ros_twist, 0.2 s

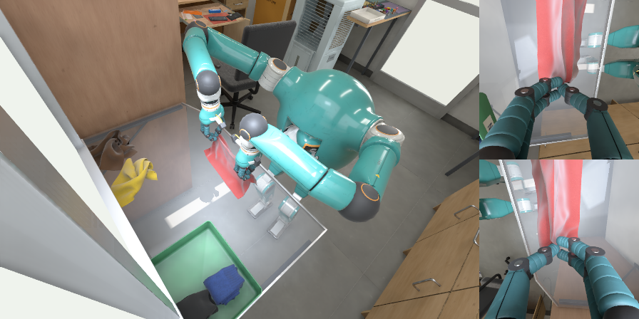R 403 -221 945, -12 3 -99, 98 -14 -12, 0, tips 0 -8 145, 12 4 147, -12 3 146. L 431 -19 945, -12 -2 -99, -98 15 12, 0, tips 0 6 146, 12 -3 147, -12 -4 146. Base. Camera 814 227 1574, -50 -38 -78, -71 69 12

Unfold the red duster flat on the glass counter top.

right_twist: {linear: {x: -0.083, y: 0.013, z: 0.083}, angular: {x: 0.05, y: 0.17, z: 0.08}}
right_gripper: {position: 0.000}
right_thumb: {thumb_x: 0.000, thumb_y: 0.000, thumb_z: 0.000}
right_index: {index_x: 0.000, index_y: 0.000, index_z: 0.000}
right_middle: {middle_x: 0.000, middle_y: 0.000, middle_z: 0.000}
left_twist: {linear: {x: -0.097, y: 0.013, z: 0.081}, angular: {x: -0.01, y: 0.17, z: 0.06}}
left_gripper: {position: 0.000}
left_thumb: {thumb_x: 0.000, thumb_y: 0.000, thumb_z: 0.000}
left_index: {index_x: 0.000, index_y: 0.000, index_z: 0.000}
left_middle: {middle_x: 0.000, middle_y: 0.000, middle_z: 0.000}
cmd_vel: {linear: {x: 0.000, y: 0.000}, angular: {z: 0.00}}
